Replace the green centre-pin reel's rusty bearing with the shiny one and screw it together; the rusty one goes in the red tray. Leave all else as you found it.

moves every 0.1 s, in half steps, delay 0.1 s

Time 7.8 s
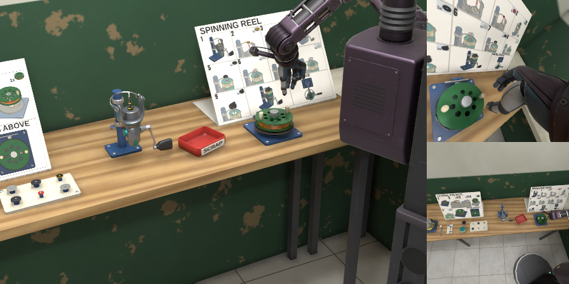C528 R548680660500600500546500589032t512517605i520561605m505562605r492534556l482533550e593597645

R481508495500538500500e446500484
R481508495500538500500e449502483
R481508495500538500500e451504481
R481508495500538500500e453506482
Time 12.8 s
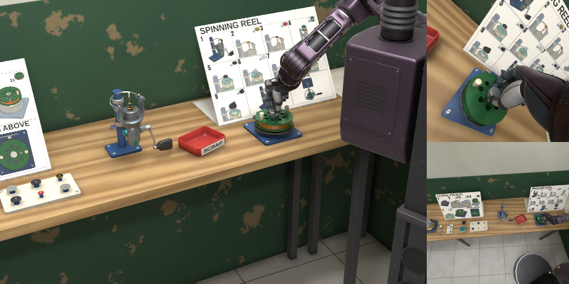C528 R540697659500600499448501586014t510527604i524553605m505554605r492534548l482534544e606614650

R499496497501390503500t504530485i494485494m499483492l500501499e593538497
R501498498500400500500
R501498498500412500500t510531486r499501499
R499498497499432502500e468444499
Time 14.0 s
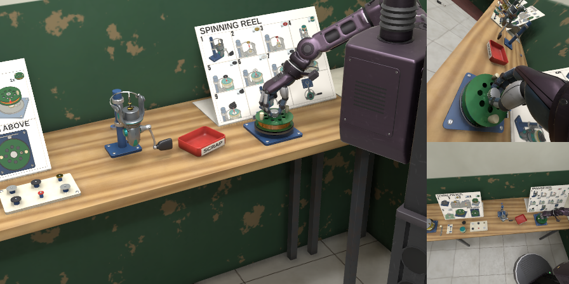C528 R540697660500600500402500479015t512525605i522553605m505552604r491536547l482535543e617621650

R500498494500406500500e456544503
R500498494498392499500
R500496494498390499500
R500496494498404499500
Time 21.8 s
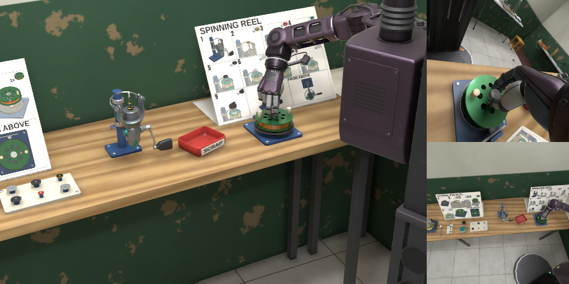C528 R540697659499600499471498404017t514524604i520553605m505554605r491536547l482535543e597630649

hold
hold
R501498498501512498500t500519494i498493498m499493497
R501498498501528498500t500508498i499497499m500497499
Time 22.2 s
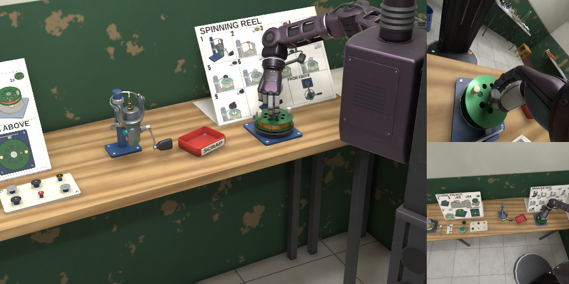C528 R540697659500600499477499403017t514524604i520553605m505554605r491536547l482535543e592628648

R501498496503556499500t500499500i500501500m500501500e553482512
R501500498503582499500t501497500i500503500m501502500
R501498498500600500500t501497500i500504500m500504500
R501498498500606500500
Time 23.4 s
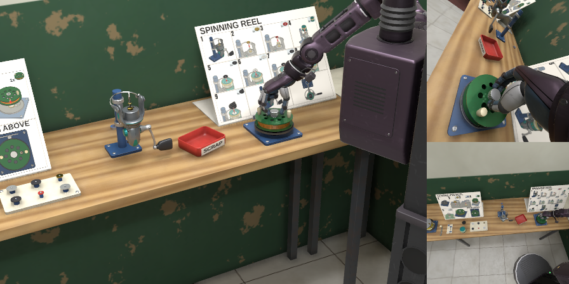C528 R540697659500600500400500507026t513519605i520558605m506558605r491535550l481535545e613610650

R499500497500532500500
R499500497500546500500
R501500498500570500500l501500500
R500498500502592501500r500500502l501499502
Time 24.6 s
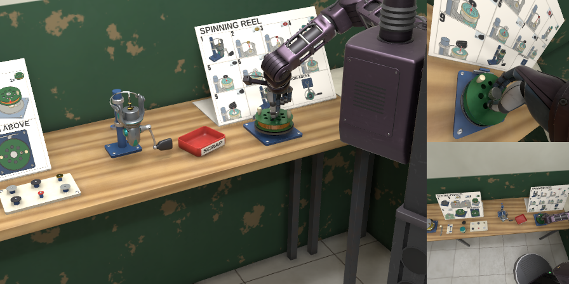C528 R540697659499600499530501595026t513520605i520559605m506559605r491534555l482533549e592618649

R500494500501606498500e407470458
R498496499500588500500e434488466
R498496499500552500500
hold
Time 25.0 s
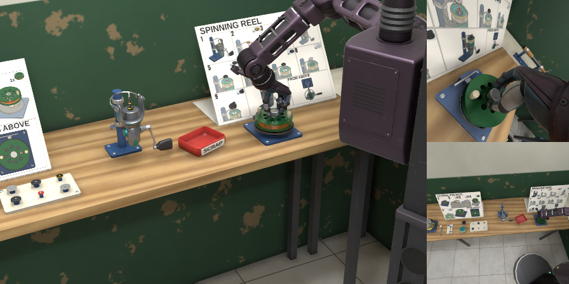C528 R540697659500600500583500556026t513520605i520559605m506559605r491534555l482533549e573611641

hold
R501498498500500500500t500502500i500498500m500498500
Rt500505500i500495500m500496500
R499498497m500496500
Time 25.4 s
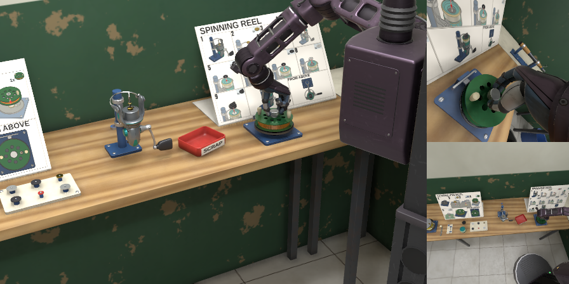C528 R540697659500600500585500553024t513521605i520558605m506558605r491534555l482533549e571611640

Rt499500500i500495500m500496500
Rt500502499i499499500m500499500
Rt501511497i499495498m499496498r500500499
Rt502520494i498492497m499493497r500500497l500500498
Rt502523492i498489496m499490496
hold
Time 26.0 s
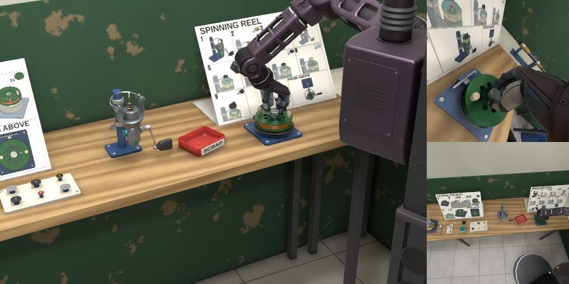C528 R540697659500600500585500553018t513524604i520555605m505555605r491534554l482533549e571611640

R503498499500472500500i499489497r500500498l501500498e504482500
R503498499500434500500r500500498
R501496496500406500500r500500498l501500498
R501498498500392500500
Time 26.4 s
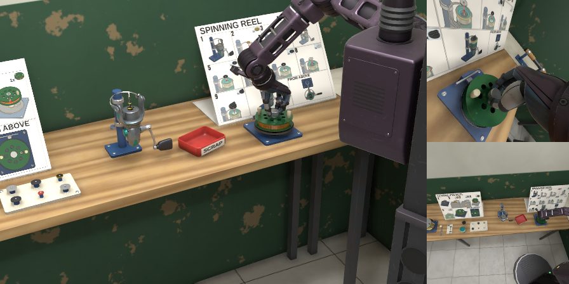C528 R540697659500600500572500569017t514524604i520554605m504554605r492534551l482533546e572608640

R501498498500388500500t500521492r500500498l500500498e580494532
R501498496500384500500e615526546
R501500496499386502500e641548545
R501498498499386502500r500501498l500501499e646556532
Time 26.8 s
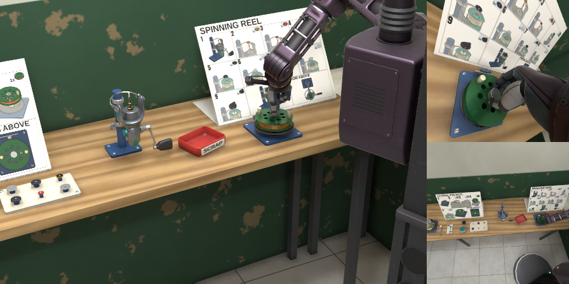C528 R540697659501600500502500600017t514525604i520554605m504554605r492533549l482533544e587606646

R501498498501384503500e641560517
R501498498501384503500e618548504
R501498498502394501500e582528497
R501500498500404500500
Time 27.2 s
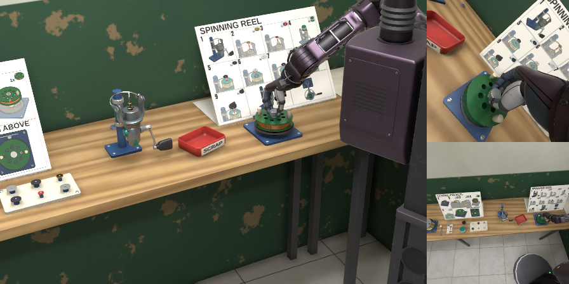C528 R540697659500600500430500571017t513525604i520554605m504555605r492534548l482534543e613617650

R500500496497414501500e494462498
R499498497499436502500t502519493i498489496m500489495r500501499l500501499e473452498
R500498500501456503500e473466498
R497498501502468501500
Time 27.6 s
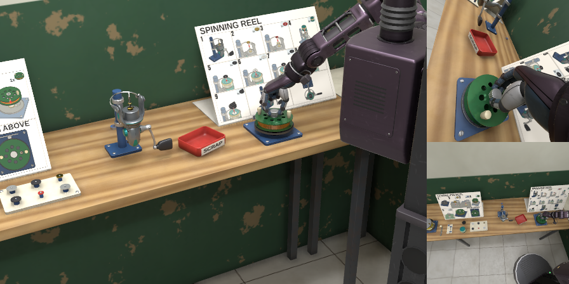C528 R540697659500600500402500519017t511525604i520554605m504555605r492535547l482535543e615612650

R498498499502470501500
R499498497500468500500
R501498498498468499500t500521493m501491497r499501500
R499498497500468500500
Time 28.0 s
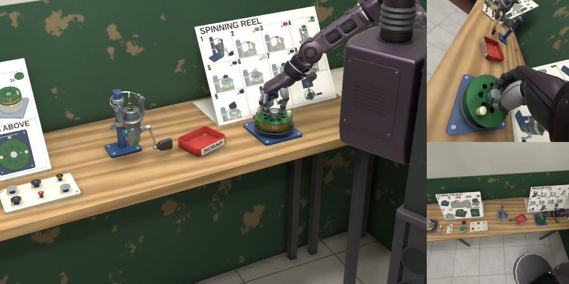C528 R540697659500600500400500497017t513524604i520553605m504554604r492535547l482535542e616615650

R499498497500454500500
R501498498500426500500e490564498
R499498497500402500500
R499498497499390502500
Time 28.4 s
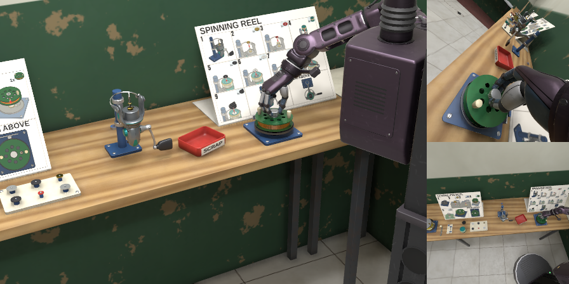C528 R540697659501600500407500462017t512524604i520553605m505554605r491536547l482535542e617625650

R499498497499394502500e409518497
R497498497500416500500
R497498497503438499500
R498500495503448499500e441494492
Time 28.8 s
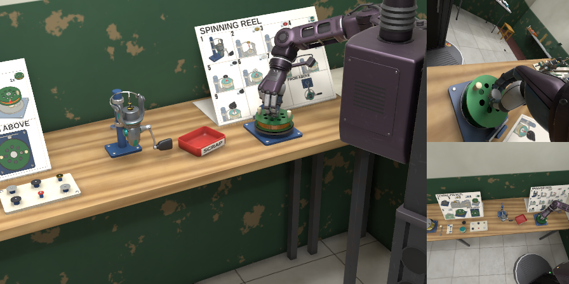C528 R540697659499600499453499412017t512524604i520553605m506554605r491536547l482535542e601631650

R500498496503458499500e442474495
R499498497501476498500
Rt502522492i498492497
hold
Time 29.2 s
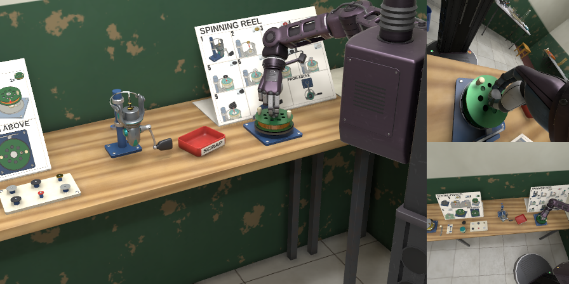C528 R540697659500600498479498402017t512524604i520553605m506554605r491536547l482535542e591628648

R499498497503500499500
Rt501518494i499493498m499493497
R500498496503510499500t500507498i500497499m500497499
R499496497503526499500t500499500i500501500m500501500
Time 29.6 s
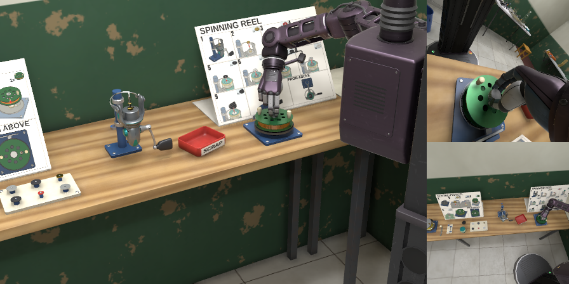C528 R540697659500600499479499402017t513523604i520553605m505554605r491536547l482535542e591628648

R499496497503554499500t500497500i500503500m501503500e551484511
R501498498501580498500t500498500i500504500m500504500
R503500497500598500500
R503498499502608501500i500501500
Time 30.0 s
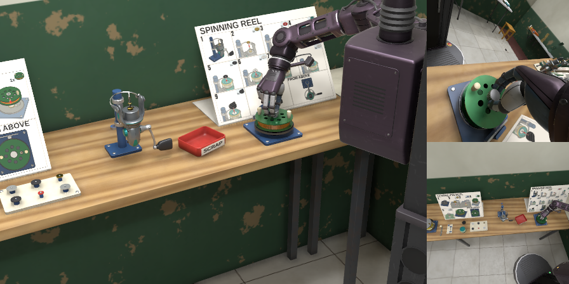C528 R539697659501600499441500419024t512520605i520556605m506557605r491536547l482535542e600626650

R503498499502606501500i500499500
R501498498502602501500i499500500r500500501l500500501
R500498496499582502500i500501500r501497503l500498504
R498498495499558504500r500498505e493442497
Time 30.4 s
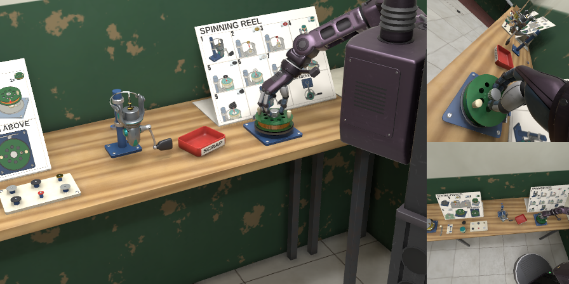C528 R540697659501600500402501479025t512520604i519557605m505558605r491536547l481535543e615620650

R501500498499540502500r500499504l500499503e475446497
R501500498500532500500r500500503l500500502e482466497
R501498496501530498500l500500502e503492499
R500498496500530500500r500500502l501500501
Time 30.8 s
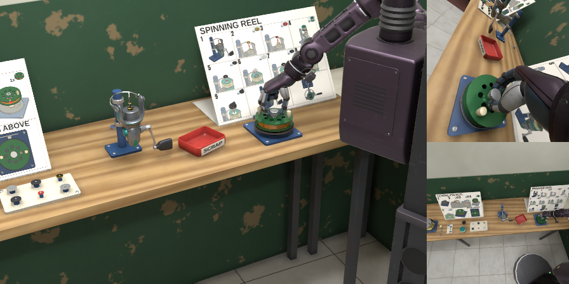C528 R540697659500600500400500507026t512520604i520558605m505558605r492534552l481534547e612609650

R499498497500532500500l501500501
R499500497500546500500i500501500r500500502l501500501
R498500499501570498500
R499498502502592501500l500500501
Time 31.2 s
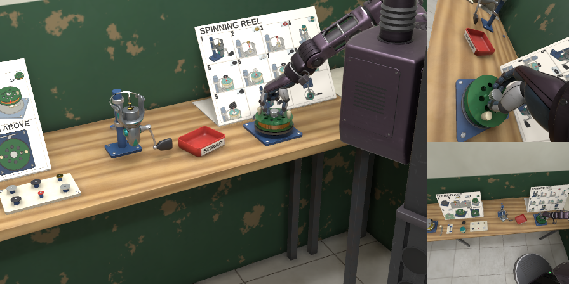C528 R540697659500600499406501535026t512520604i520558605m505558605r492534554l482533549e618615650

R499496502502604501500
R498498499502610501500
R497500497502614501500e424516503
R498502495500612500500e397486499
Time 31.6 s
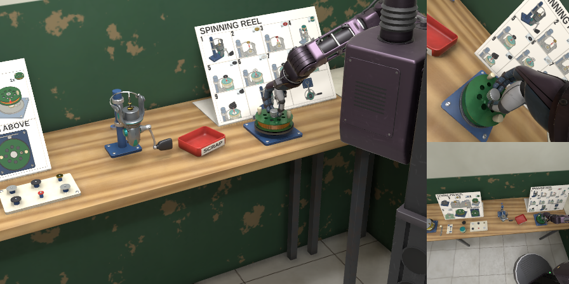C528 R540696659499600500454500589026t512520604i520559605m505558605r492534555l482533549e614624650

R498502495499612497500
R501500498501614496500
R500496500501614496500e362426463
R500492500503612497500e384442456
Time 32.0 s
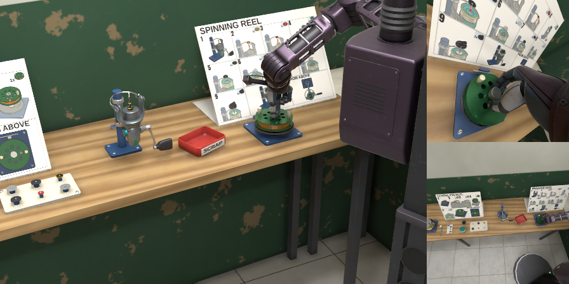C528 R540697659500600500540500592026t512520604i520559605m505558605r492534555l482533549e585614647

R500494500501606498500e405470457
R501496498500588500500e434486466
R498496499500550500500
R499496497500520500500
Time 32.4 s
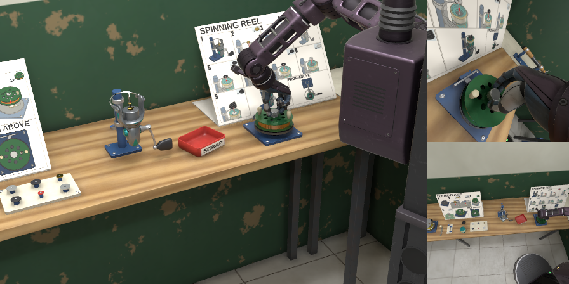C528 R540697659500600501583500556026t512520604i520559605m505558605r492534555l482533549e572610641

hold
hold
Rt501503500i500499500m500498500l500499501
Rt501505500i500497500m500495500
Rt500505500
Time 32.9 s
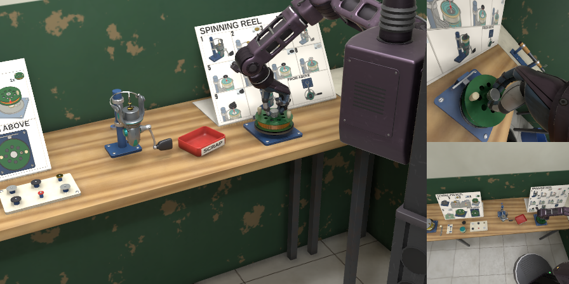C528 R540696659500600500585500553025t512520604i520559605m505558605r492534555l482533550e571610640

Rt500500499i500497500m500495500
Rt500499500i500496501m500501500
Ri500499501m500501500
Rt501509498i500499499m500496498l501500499
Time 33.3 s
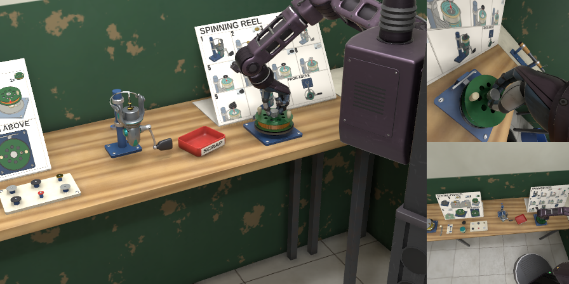C528 R540696659500600500585500553022t512521605i520555606m505555606r492534555l482532550e571610640

Rt501516496i499495498m499492497r500500498l501500498
R499500497500498500500t501514496i499495498
R501498498500472500500t501514496i499494498m500492497r500500497l501500498e502488501
R501498498500436500500t501514496l501500498
R501498498500404500500m500492497r500500498
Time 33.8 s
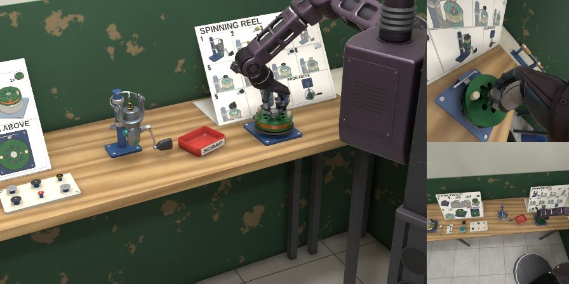C528 R539697659500600500581500558018t513524604i520555605m505554605r492534553l482533548e571610640

R501498498500392500500t500516495i499494498m499491497r500500498l500500498
R501498496500386500500t501518494i499493498m499490496r500500498l500500498e578494532
R501500496500386500500t501521493i499492498m500490496r500500498e614522543
R501500496499384502500m500489496r500500498l500501498e637546544
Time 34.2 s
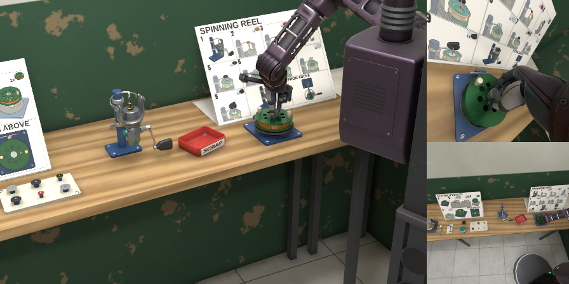C528 R540697659500600500522500597017t513524604i520555605m505554605r492533550l482533546e581605644

R499498497499384502500t500520493r500501498e646556532
R499498497499384502500i499491497m500489495e635556517
R501500498501386503500e618548504
R501500498501394503500e587534497
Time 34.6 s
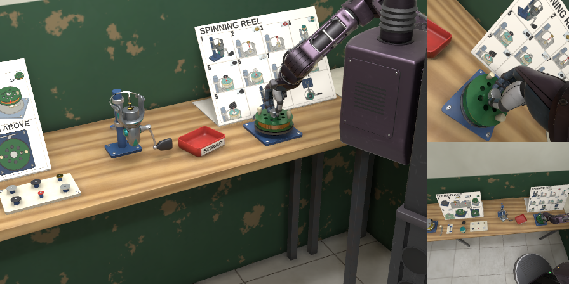C528 R540697659500600499436501577017t513525604i520554605m505555605r492534548l482534544e613616651

R501500496500406500500
R500500496497416501500m500488495r500501499l500501499
R499498497499436502500e468448499
R500498500501456503500e475468499
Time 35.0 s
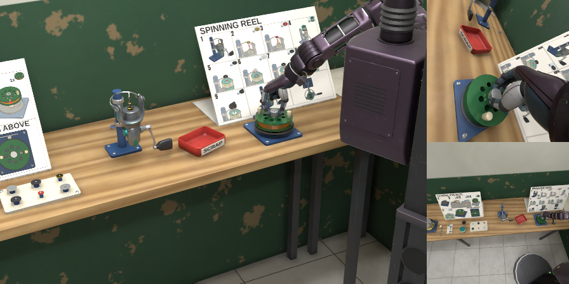C528 R540697659501600499404501528017t511525604i520554604m505555605r492534548l482534543e617614650

R498498499502468501500
R498498499500470500500t502514496i499496499m499490497r499501499l500501500
R498498499500468500500t501515495
R499498497500466500500t501518494i499495499m499490496
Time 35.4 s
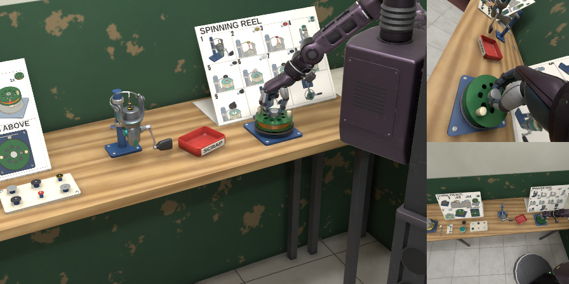C528 R540697659499600500400499502017t512524604i520553604m506554605r492535547l482535543e615613650

R499498497500466500500t500516495m500491497
R499500497501448498500t500515495i499495498
R499500497501420498500t500517494i499495498m500491496e484562498
R499500497500398500500t500520493i499493498m499489495
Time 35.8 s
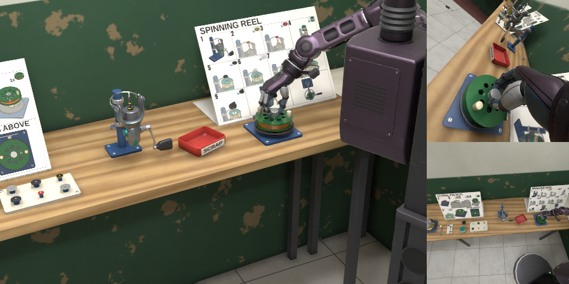C528 R540697659500600500403500474017t513524604i520554605m505554605r491536547l482536543e617622650

R499500497499388502500t500521492e419536499
R499498497499398502500
R500498496500422500500m500489495
R500498496501442498500
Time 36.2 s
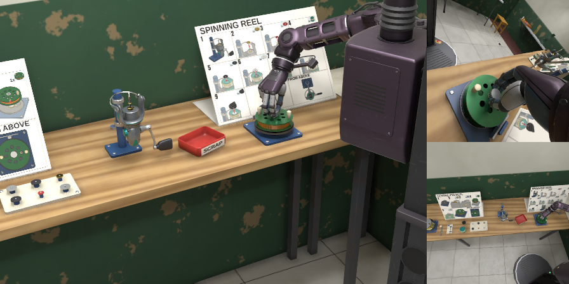C528 R540697659499600499450499414017t513524604i520554605m504554605r491536547l482536543e601631650

R498500495501448498500e433482491
R498498495501462498500e443470493
R499498497503480497500
hold
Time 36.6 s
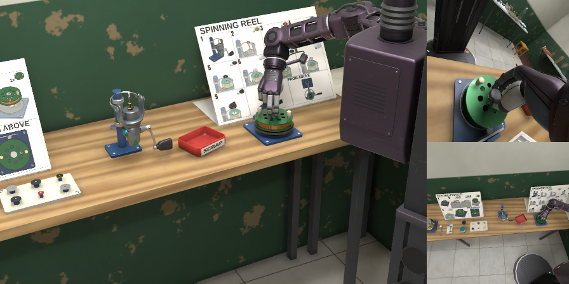C528 R540697659499600499477498403017t513524604i520553605m505553605r491536547l482536543e592628648

hold
R499498497501512498500t499515495i499496498m500493497
R499498497501528498500t500504499i500499500m500498499
R499498497501556498500t500499500i500501500m500501500
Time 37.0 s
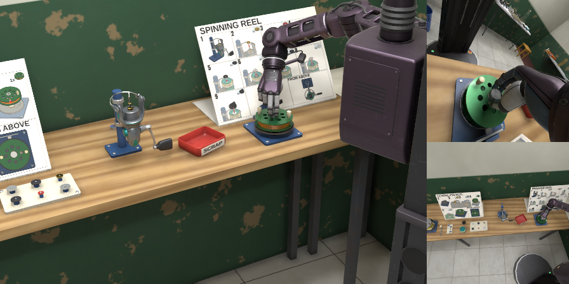C528 R540697659500600499477499403017t513524604i520553605m505553605r491536547l482536543e592628648

R499498497503580499500t501497500i500503500m500503500
R501500498502598501500
R503500497500608500500
R503498497500606500500
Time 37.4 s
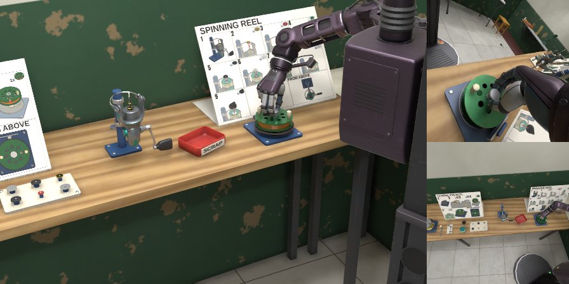C528 R539697659500600500432500426023t513520604i520556605m505556605r491536547l482536543e606625650

R501498498502602501500
R499498497501580503500m500501500r500500501l500499501e510436497
R500498496499554502500t499500500i500501500l500500502
R501498498500538500500m500501500r500498505l500498504e480448497
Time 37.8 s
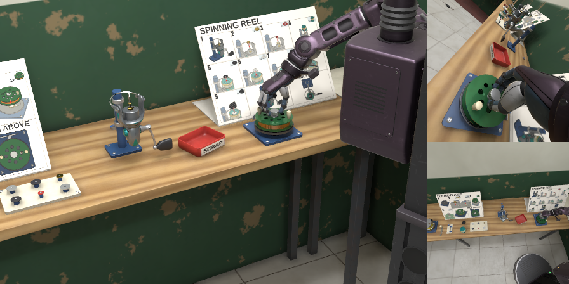C528 R540697659500600500400500491024t514520604i520557604m505557605r491536547l481535543e614613650

R501498498500532500500i500502501r500499503l501497504e488472498
R501498496500530500500r500499505l501498504e504496500
R500500496500530500500r500500504
R499500497500532500500
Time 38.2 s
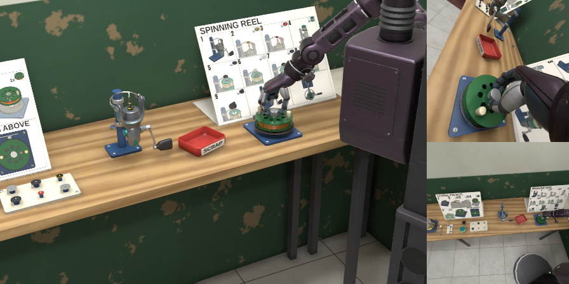C528 R540697659500600500401500510026t513520604i520559605m505558605r491534551l482532548e613610650

R499500497500548500500l500500501
R501500498500574500500m500501501r500500501
R499498502502594501500
R497496501502604501500
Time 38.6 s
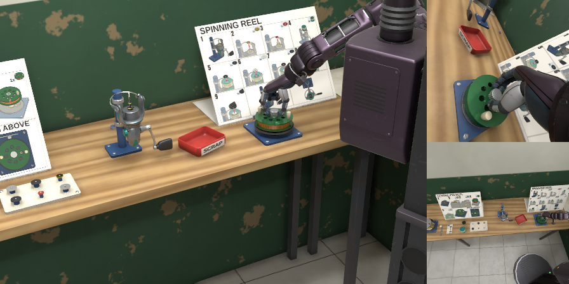C528 R540697659500600499410501544026t513520604i520559605m505558605r491534554l482533549e619619650

R496498499502612501500e440518505
R499500497502612501500e418506503
R499500497501612498500l501500501e396482499
R498500495499614497500r500500501
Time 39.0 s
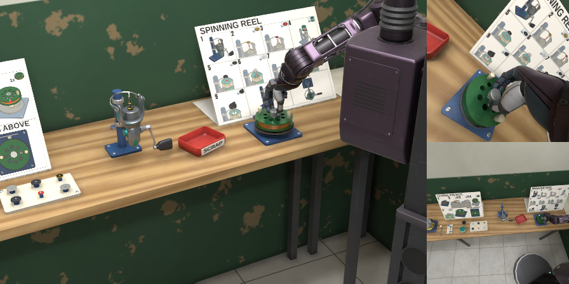C528 R540697659499600500464500593026t513520604i520559605m505559606r491534555l482533549e609624651

R499498497501614496500
R500496500501612496500e365430461
R501494503501610498500e388448457
R500496500501606498500e409470457
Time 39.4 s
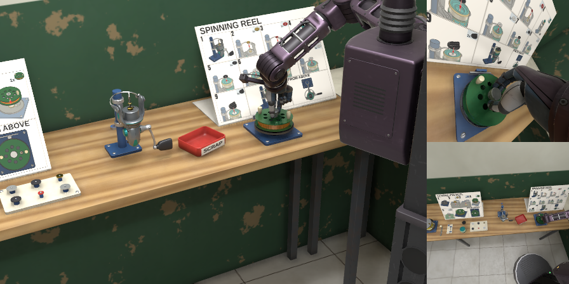C528 R540697659500600500541500591026t513520604i520559605m505559606r491534556l482532550e584614646

R499496497501588498500e430490465
R497494497500548500500
R499496497500516500500
hold
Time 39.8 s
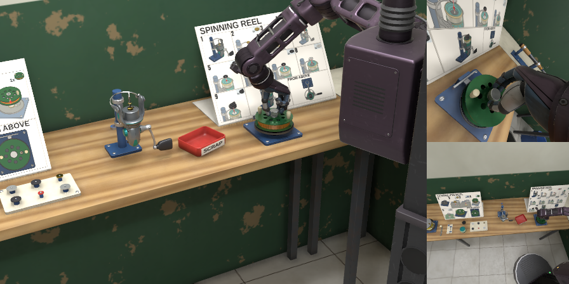C528 R539697659500600500584500554026t513520604i520559605m505559606r491534556l482532550e571610640

hold
Rt500502501i500496500m500496500
Rt500504501i500494500m500494500
Ri500494500m500494500
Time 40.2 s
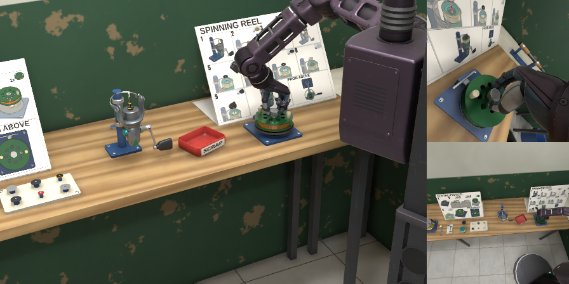C528 R540696659501600500585499553025t513520604i520558606m505558606r491534556l482532550e571610640

Rt500506500
Rt500508498i499496499m500496498r500500499l500500499
Rt501516495i498493497m500493496r500500497l500500498
R499500497500498500500t502523491i498488496m500489494
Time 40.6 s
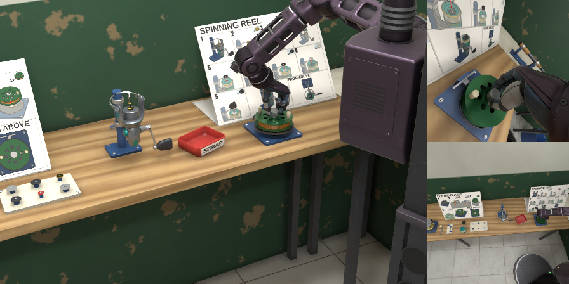C528 R540696659500600500585499553019t513523605i520554606m505554606r491534555l482532550e571610640

R501500498500470500500l501500498
R501498498500432500500t502523492i498488496m499488495r500500498l501500498e518470505
R501498498500402500500t501517494i498491497m499490496r500500498
R501498498500390500500t501518494m500490497r500500498l500500498e552472520
